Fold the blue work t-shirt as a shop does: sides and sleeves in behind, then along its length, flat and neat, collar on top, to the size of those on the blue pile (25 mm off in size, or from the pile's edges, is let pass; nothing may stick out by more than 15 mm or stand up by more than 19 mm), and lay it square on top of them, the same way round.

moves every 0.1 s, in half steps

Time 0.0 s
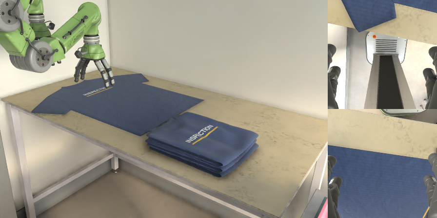C524 R433609570500600500411500545126t518426647i518574647m482574647r482426647e401567503 L376594592500600500589500455126t518574647i518426647m482426647r482574647e314559555

hold
B504499497
B515498488
L500500502 B528495476
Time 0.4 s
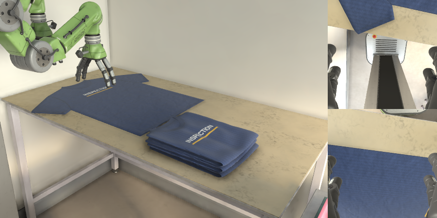C524 R435608570500600501412500547126t518426647i518574647m482574647r482426647e402567505 L379593593501600501588500453126t518574647i518426647m482426647r482574647e316559558

B539493467
B546492462
B547492461
R502500500 B542492465
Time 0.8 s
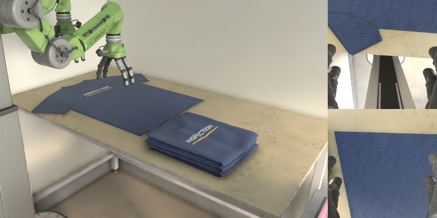C524 R453609577500600500417500556126t518426647i518574647m482574647r482426647e412567515 L399594606500600500583500444126t518574647i518426647m482426647r482574647e333559576

B532494473
B519497484
hold
L488496490
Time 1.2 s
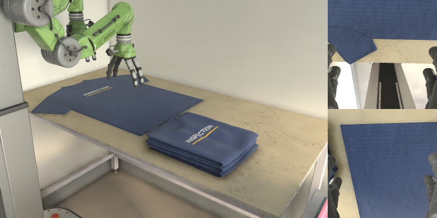C524 R462609579500600500420500560126t518426647i518574647m482574647r482426647e417567518 L409594610500600500580500440126t518574647i518426647m482426647r482574647e341558585

hold
hold
hold
hold
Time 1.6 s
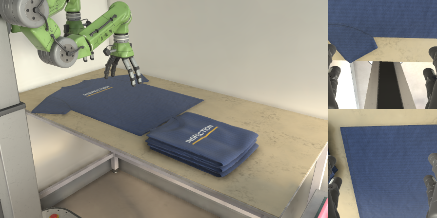C524 R460609578500600500420500560126t518426647i518574647m482574647r482426647e417567518 L408594610500600500580500440126t518574647i518426647m482426647r482574647e341559585

hold
hold
hold
hold
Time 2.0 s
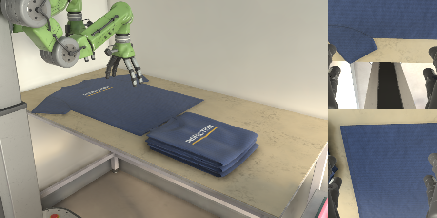C524 R461609579500600500420500560126t518426647i518574647m482574647r482426647e417567519 L409594610500600500580500440126t518574647i518426647m482426647r482574647e342559585

hold
Re503514504 Le500498500
R502500502t500503500i500498500m500498500r500502500 L500500502t500497500i500503500m500503500r500497500
R505500505500496500500t500508500i500492500m500492500r500508500 L498502511500494500500t500492500i500509500m500509500r500491500
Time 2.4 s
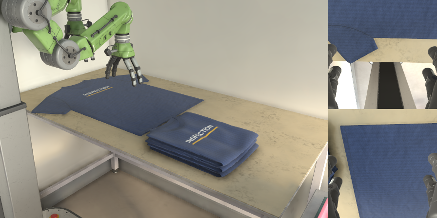C524 R461609579500600500420500560126t518428647i518572647m482572647r482428647e418569519 L409594611500600500580500440126t518572647i518428647m482428647r482572647e341558585

R506500509500490500500t500512500i500488500m500488500r500512500 L495502519500488500500t500488500i500512500m500512500r500488500
R510502512500484500500t500510500i500489500m500489500r500511500 L491504530500484500500t500490500i500511500m500511500r500489500
R515502518500478500500t500507500i500490500m500490500r500511500 L489506541500478500500t500492500i500511500m500511500r500489500
R520504521500474500500t500505500i500489500m500489500r500511500 L486512549500472500500t500494500i500511500m500511500r500489500
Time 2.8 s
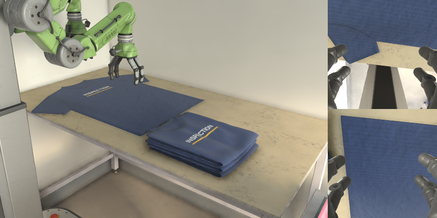C524 R464609582500600500412500548100t518441647i518557647m482557647r482443647e420568522 L407595618500600499588500453099t518558647i518443647m482443647r482557647e343559585

R522506523502470500500t500505500i500489500m500489500r500511500 L485514555502468500500t500495500i500511500m500511500r500489500
R524508522502468500500t500506500i500489500m500489500r500511500 L483516556502466500500t500494500i500511500m500511500r500489500
R523510518500468498500t500507500i500491500m500491500r500504500 L481518554500466500500t500493500i500504500m500504500r500496500
R521510515500470498500t500508500i500496500m500496500r500504500 L480520550500466500500t500492500i500504500m500504500r500496500
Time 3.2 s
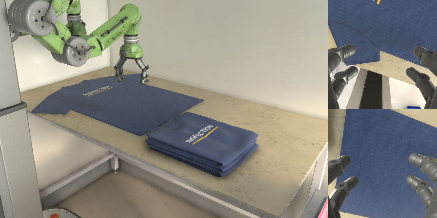C524 R469612587500600500403500526080t518449647i518545647m482545647r482453647e424568527 L403599630500600499597499477081t518550647i518454647m482454647r482546647e345563587

R520512513500470500500t500509500i500497500m500497500r500504500 L480520548502466502500t500491500i500503500m500503500r500497500
R520512509502470500500t500500499i500495500m500495500r500506500 L478522547502468502500t500498500i500510499m500510499r500490499e505508507
R519512505502468500500t500507500i500481498m500481498r500518498 L477522545502468500500t500502500i500502500m500502500r500498500e503504506
R516512501502468500500t500501500i500500499m500500499r500500499e505498505 L475524541502466500500t500498500e501510504
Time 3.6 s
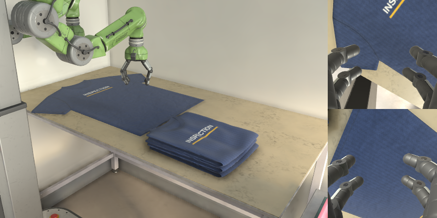C524 R474615589499600500400499502061t518456647i518534646m482534646r482465646e426569530 L398604641500600500600500502072t518547647i518459647m482459647r482541647e347565588

R514514498500470498500t500503500r500495500 L472524537502466500500e501512504
R511514496500470498500 L471524533502466500500
R511516492500470500500i500504500m500504500 L471526529502468500500
R510518490502468500500r500499500 L468528526502470500500
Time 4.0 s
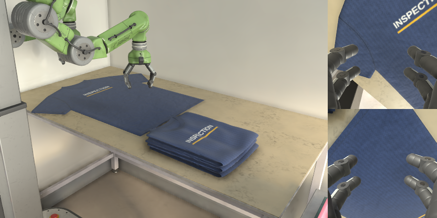C524 R477618588499600500402499479069t518457647i518542646m482542646r482457647e427569531 L392610648500600500596500527070t518543647i518457647m482457647r482543647e347569589

R512520488502468500500 L468528524500470500500
R514520485500470500500 L466532524500470502500
R515522483500470498500 L466534524500472500500
R517526481500470498500 L465536522502472500500
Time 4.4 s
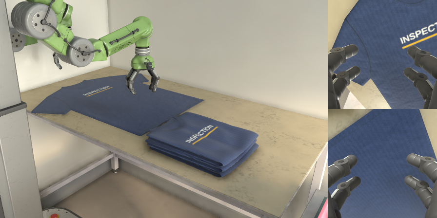C524 R480623586500600500409500459069t518457647i518542646m482542646r482457647e427569530 L386617653500600500589500545070t518543647i518457647m482457647r482543647e346573590

R517528479500468500500 L467540522502472502500
R518530477502468500500 L467540522502472502500
R520532474500470500500 L467542520500472500500
R520532472500470498500 L467546518500472500500
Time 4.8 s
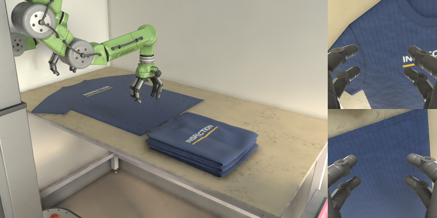C524 R484630581499600500421499439069t518457647i518542646m482542646r482457647e427571530 L378626658500600500578500563070t518543647i518457647m482457647r482543647e346578590

R520532472500470498500 L467546518502472500500
R518532473500472500500 L471544517502474500500
R516526475502476500500 L474538515502478500500
R511520480500482498500 L481528509500484500500
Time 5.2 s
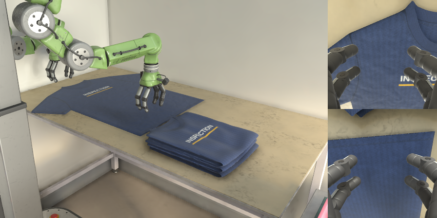C524 R489637575499600501437500422069t518457647i518542646m482542646r482457647e427572529 L372637662500600500563500578070t518543647i518457647m482457647r482543647e346581590

R505514485500488498500 L487518504500490500500
L492508501502494502500
R499500496500498500500
hold
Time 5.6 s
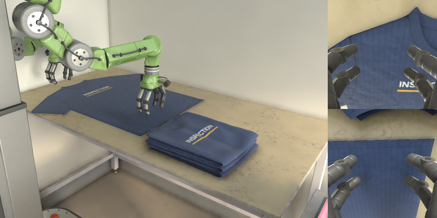C524 R489638574500600500440500420069t518457647i518542646m482542646r482457647e427573529 L371638663500600500560500580070t518543647i518457647m482457647r482543647e346582590

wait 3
L498498498
hold
hold
R500504498 L498504498
R500512498 L500512498
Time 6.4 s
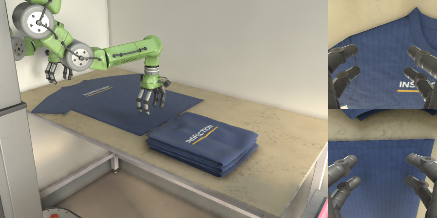C524 R489639574500600500440500420069t518457647i518542646m482542646r482457647e427573529 L370639663499600500560500580070t518543647i518457647m482457647r482543647e346582590

R500520498 L500522500
R500528498 L500528500
R500534500 L500534500500500498500
R500538500 L500536500
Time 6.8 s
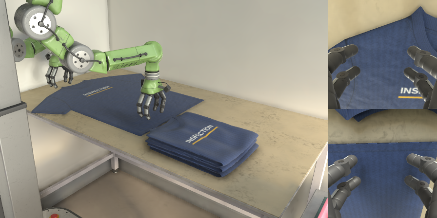C524 R490645574499600500440500420069t518457647i518542646m482542646r482457647e427575530 L371645663500600500560500580070t518543647i518457647m482457647r482543647e346584590

R500534500500500498500 L500536498
R500530498 L500530498
R500522498 L500522500
R500514498 L500514500
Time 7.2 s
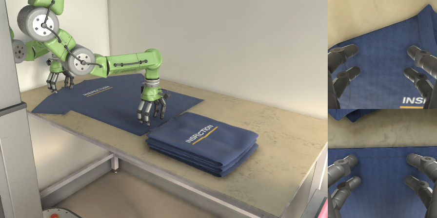C524 R490652574500600500440500420069t518457647i518542646m482542646r482457647e428577530 L371652663500600500560500580070t518543647i518457647m482457647r482543647e346585590

R498508498 L500508498
R498502498
hold
hold
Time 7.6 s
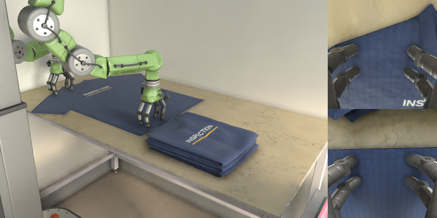C524 R490653574500600500440500420069t518457647i518542646m482542646r482457647e428577530 L371653663500600500560500580070t518543647i518457647m482457647r482543647e346586590

hold
R500502498 L500500500
R500504498 L500502498
R500506500 L498502498
R498504500 L498502498
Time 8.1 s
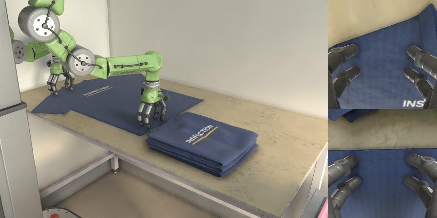C524 R490654574500600500440500420069t518457647i518542646m482542646r482457647e428577530 L371653663500600500560500580070t518543647i518457647m482457647r482543647e346586590

R498504498
R500504498 L500502498
R500504498 L500502498
R500506498 L500502498
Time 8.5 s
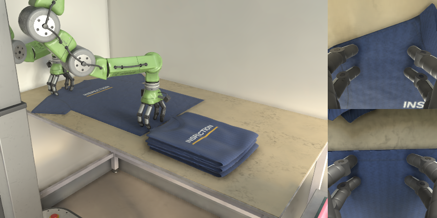C524 R490655574500600500440500420069t518457647i518542646m482542646r482457647e428578530 L371654663500600500560500580070t518543647i518457647m482457647r482543647e346586590

L498502498
Ri500500501 L498502498
R498506498m500500501 L500502500
hold
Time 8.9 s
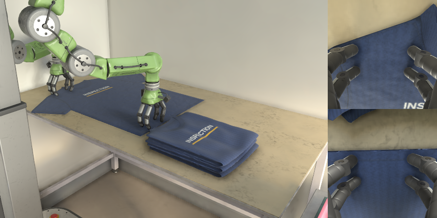C524 R490655574500600500440500420070t518457647i518543647m482543646r482458646e428578530 L371655663500600500560500580070t518543647i518457647m482457647r482543647e346586591

Rr500499500 L500502498
Rt500499500
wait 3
L500502498
L500504498
Rr500498501
Lm500499500
R498508498
Li500499499r500501499
Rr500498500
hold
Lm500499500r500501500
Li500500501
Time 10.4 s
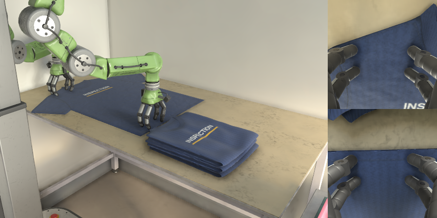C524 R490655574500600500440500420070t518457647i518543647m482543647r482457647e429578530 L371655663500600500560500580070t518543647i518457646m482457646r482543646e346586591

Rt500505500i500495500m500495500r500504500 L500504498t500495500i500506501m500505500r500495501
Rr500505500
Rt500505500 Lm500505500r500495500
R497506496t500505500i500495500m500495500r500505500 Lt500495499i500505500m500505500r500495500
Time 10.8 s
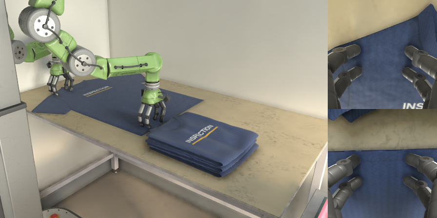C524 R490655574500600500440500420062t518462647i518540647m482540647r482460647e429578530 L371655663500600500560500580062t518539647i518461647m482461646r482539646e346586591

Rt500505500i500495500m500495500r500505500 Lt500495499i500505500m500505500r500495500
R498508498t500505500i500495500m500495500r500505500 Lt500495500i500505500m500505500r500495500
Rt500505500i500495500m500495500r500505500 Lt500495500i500505500m500505500r500495500
Rt500505500i500495500m500495500r500505500 Lt500495500i500505500m500505500r500495500
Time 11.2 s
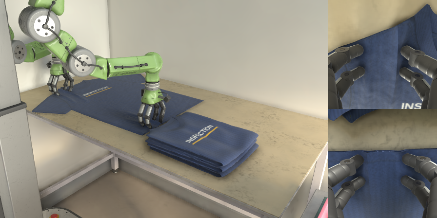C524 R490655574500600500440500420052t518467647i518535646m482536646r482465646e429578530 L371655663500600500560500580051t518533646i518466647m482466646r482535646e346586591

Rt500505500i500495500m500495500r500505500 L500506498t500495500i500505500r500495500
Rt500505500i500495500m500495500r500505500 Lt500495500i500505500m500505500r500495500
R497506496t500505500i500495500m500495500r500505500 L500504498t500495500i500505500r500495500
Rt500506500i500495500m500495500r500505500 Lt500495500i500505500m500504500r500495500
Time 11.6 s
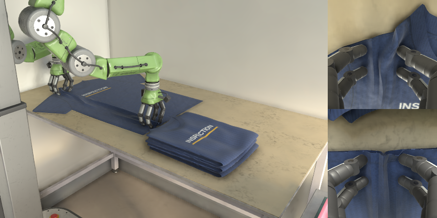C524 R490655574500600500440500420042t518472647i518530646m482531646r482470646e428578530 L371655663500600500560500580040t518527646i518471646m482470646r482530646e346586591

Rt500506500i500495500m500495500r500505500 Lt500495500i500505500m500504500r500495500
R498508498t500506500i500495500m500496500r500505500 Lt500495500i500505500m500504500r500496500
Rt500506499i500496500m500496500r500504500 Lt500495500i500505500m500504500r500496500
R495508497t500506499i500496500m500496500r500504500 Lt500495500i500505500m500504500r500496500
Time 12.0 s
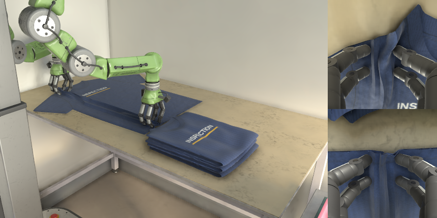C524 R490655574501600500440500420030t518479646i518526646m482527646r482476646e428578530 L371655663500600500560499580029t518521647i518476646m482474646r482525646e346586591

Rt500505500i500496500m500496500r500504500 L498506498t500495500i500505500m500504500r500496500
Rt500504500i500496500m500496500r500504500 Lt500495500i500505500m500504500r500496500
Rt500504500i500496500m500496500r500504500 Lt500495500i500504500r500496500
Rt500505500i500496500m500496500r500504500 L500504498t500495500i500504500m500503501r500496501
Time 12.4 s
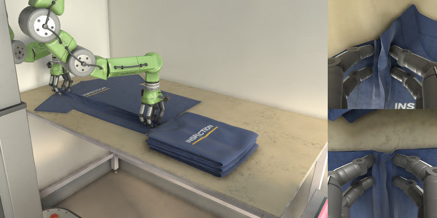C524 R490655574501600500440500420022t518484646i518522646m482523646r482480646e428578530 L371655663500600501560499580018t518516647i518481646m482478646r482520646e346586591

Ri500496500 Lt500495500i500504500m500503501r500496501
Rt500504500i500496500m500496500r500504500 Lt500495500i500504500m500504500r500496500
Rt500505500i500496500 L497506496t500495500i500505500m500505500r500495500
Ri500496500m500496500r500504500 Lt500495500i500505500m500505500r500495500
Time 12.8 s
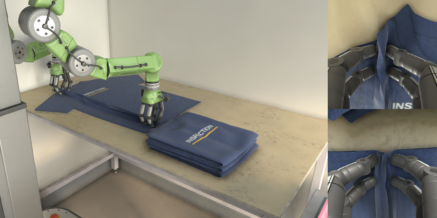C524 R490655574501600500440501420014t518489647i518519646m482520646r482484646e428578530 L371655663501600500560499580009t518510647i518485647m482482646r482515646e346586591

Rt500505500i500496500 Lt500495500i500505500m500504500r500495500
Rt500505500i500496501m500496501r500503501 Lt500494500i500505500m500504500r500495500
Rt500505500i500496501r500503501 Lt500498499i500506499m500504500r500495500
Rt500505500i500495500m500496500r500504500 Lt500500499i500504499m500505500r500495500
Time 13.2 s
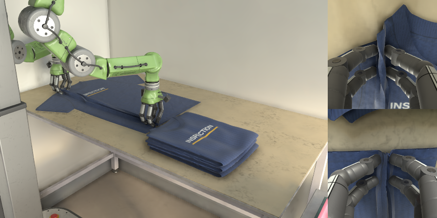C524 R490654574501600500440501420008t518493647i518517647m482517647r482487647e428578530 L371655663500600501560499580005t518508647i518487647m482486647r482511647e346586591

Rt500501500i500493500m500494500r500505500 Li500502499m500505500r500495500
R497508496i500498499r500505500 L500506498m500505500r500494500
Rm500494500r500505500 Lm500506500r500494500
R498508498t500501499m500493499r500506499 Lm500504500r500499499
Rm500498499r500507499 Lt500490495i500515494m500515493r500485492
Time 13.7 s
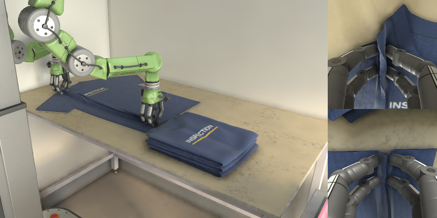C524 R490654574501600500440500420008t518492647i518516647m482514648r482490648e428578530 L371654663501600500560499580006t518509647i518487647m482487648r482509648e346586591

Rt500511495i500486495m500486494r500514493 L497506496t500481490i500527486m500527485r500472484
Rt500520490i500473488m500473486r500526485 Lt500475485i500535478m500535477r500463476
Rt500526485i500465480m500464478r500535477 L500504498i500534479m500534479
Rm500465479r500534478 L500506498r500464477
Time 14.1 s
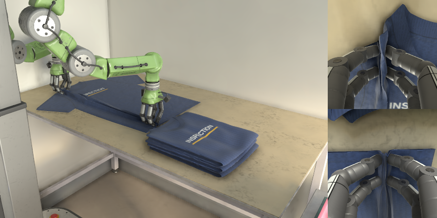C524 R490655574500600500440500420004t518494647i518514646m482513646r482492646e428578530 L371655663501600500560499580002t518508646i518489646m482489646r482508647e346586591

Lt500476486
R497508496
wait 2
L498508498
R497510496
hold
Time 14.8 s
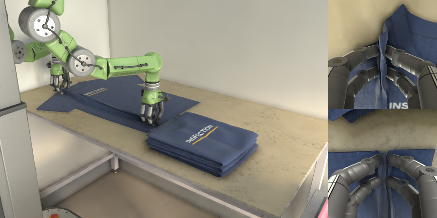C524 R490655574501600500440501420003t518494646i518514646m482512646r482492646e428578530 L371655663501600500560499580002t518508646i518489646m482489646r482508647e346586591

R495508497
L500506498
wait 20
R498502500 L500498500
R500494502 L503490504
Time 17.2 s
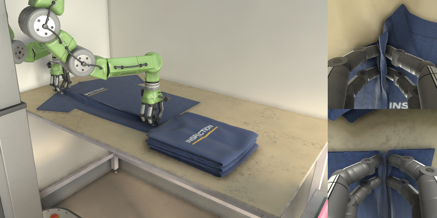C524 R490655574501600500440500420003t518494647i518514646m482512646r482492646e428578530 L371654663501600500560500580002t518508646i518489646m482489646r482508647e346586591

R505482507 L506478509
R510468510500502500500 L508466511
R513458514 L509458515500502500500
R513456516 L511456516
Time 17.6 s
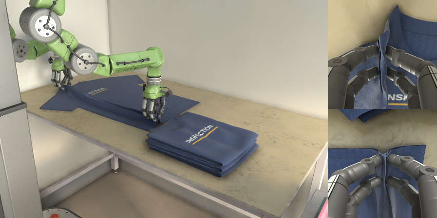C524 R492649577500600500440500420003t518494647i518514646m482512646r482492646e430576532 L373648666500600500560500580002t518508646i518489646m482489646r482508647e347585593

R515454518 L514454520
R515456518500500502500 L514456522
R516458520 L516458522
R516460522 L518458521
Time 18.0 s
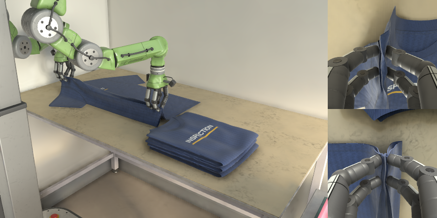C524 R495639581499600500440500420003t518494647i518514646m482512646r482492646e434573535 L376639671500600500560500580002t518508646i518489646m482489646r482508647e349582599

R518458523 L518458523
R520460523 L516460524
R521460525 L519460525
R519462525 L518462523
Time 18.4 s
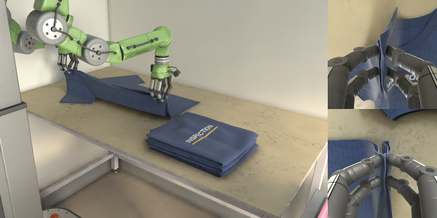C524 R499632586499600500440499420003t518494647i518514646m482512646r482492646e439570539 L380631675500600500560500580002t518508646i518489646m482489646r482508647e352579605

R521462525 L521462527
R521462527 L521462527
R521462527 L521462527
R521462527 L521462527
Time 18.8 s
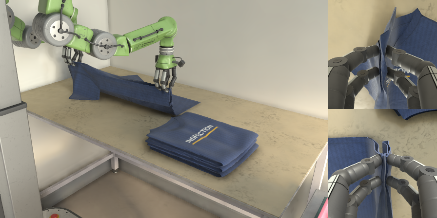C524 R504622593499600500440499420003t518494647i518514646m482512646r482492646e445566544 L385622682500600500560500580002t518508646i518489646m482489646r482508647e355574613

R521462525 L519462527
R521460525 L519460525500500500500
R519462525e526470524 L519462525
R521462525 L521460525
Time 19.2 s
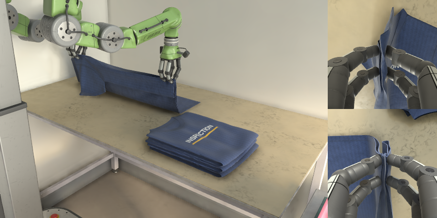C524 R509614599499600500440499420003t518494647i518514646m482512646r482492646e451561550 L390614689500600499560501580002t518508646i518489646m482489646r482508647e359569620

R521462525 L521462525
R521462525 L519462525
R521460527 L519460527
R519460525 L519460527
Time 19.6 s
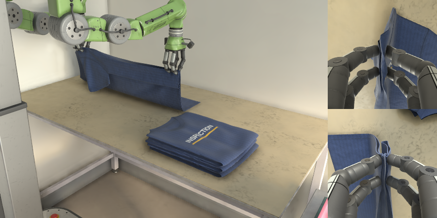C524 R513607605499600500440499420003t518494647i518514646m482512646r482492646e456555555 L394607694500600499560501580002t518508646i518489646m482489646r482508647e363562627

R519462525 L521462525
R519462525 L519462525
R518464521 L516464522
R515470518 L515468518
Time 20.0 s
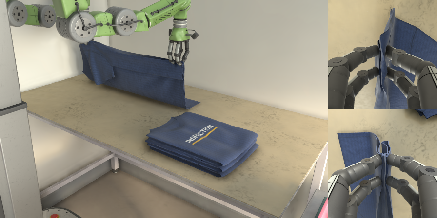C524 R518598611499600500440499420003t518494647i518514646m482512646r482492646e461548561 L399598701500600499560501580002t518508646i518489646m482489646r482508647e367556633

R510478512 L511478514
R508482509 L506484509
L502490502
hold
